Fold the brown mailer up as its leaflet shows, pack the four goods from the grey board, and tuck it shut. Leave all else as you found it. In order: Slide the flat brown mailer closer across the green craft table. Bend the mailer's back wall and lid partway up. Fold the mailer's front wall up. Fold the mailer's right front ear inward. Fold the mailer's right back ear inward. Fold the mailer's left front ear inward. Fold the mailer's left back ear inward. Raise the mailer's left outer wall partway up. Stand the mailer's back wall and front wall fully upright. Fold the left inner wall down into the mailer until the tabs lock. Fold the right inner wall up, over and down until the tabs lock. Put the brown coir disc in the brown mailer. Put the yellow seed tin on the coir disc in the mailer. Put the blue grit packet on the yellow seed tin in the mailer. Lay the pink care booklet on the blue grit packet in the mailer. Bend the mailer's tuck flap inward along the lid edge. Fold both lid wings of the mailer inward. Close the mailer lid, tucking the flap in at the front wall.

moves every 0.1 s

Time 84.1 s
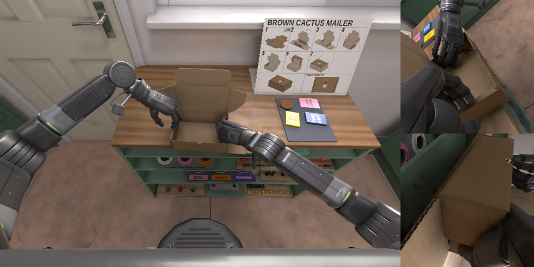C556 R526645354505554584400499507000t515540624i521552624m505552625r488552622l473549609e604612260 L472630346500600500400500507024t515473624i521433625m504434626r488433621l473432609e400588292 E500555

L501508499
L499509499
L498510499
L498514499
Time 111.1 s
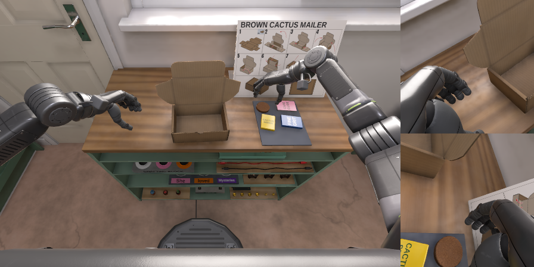C556 R568635383500600500413500550072t515503624i521590625m504591625r488591622l472592608e598583297 L447615341534594502481509402056t515488624i521418625m504417625r488417622l472416609e373582259 E500555

hold
hold
R501515499
R501530499
R500535499
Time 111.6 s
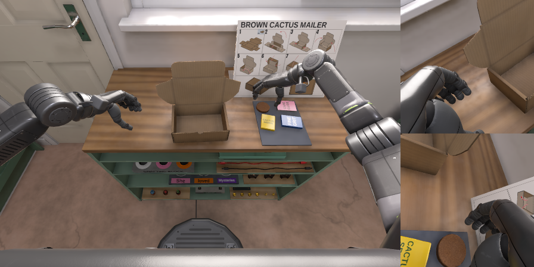C556 R568640383500600500413500550072t515503624i521590625m504591625r488591622l472592608e596585298 L447615341534594502481509402056t515488624i521418625m504417625r488417622l472416609e373582259 E500555

R500525500
R500513500
hold
hold
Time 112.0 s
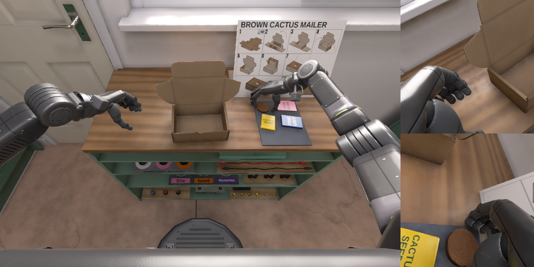C556 R568647383500600500413500550072t515503624i521590625m504591625r488591622l472592608e593587298 L447615341534594502481509402056t515488624i521418625m504417625r488417622l472416609e373582259 E500555

Rt500504500i500495500m500497500r500498500l500494501
Rt500506500i500493500m500495500r500495500l500492501
Rt500506500i500494500m500495500l500493501
Rt500505500i500494500m500495500r500495500l500494500
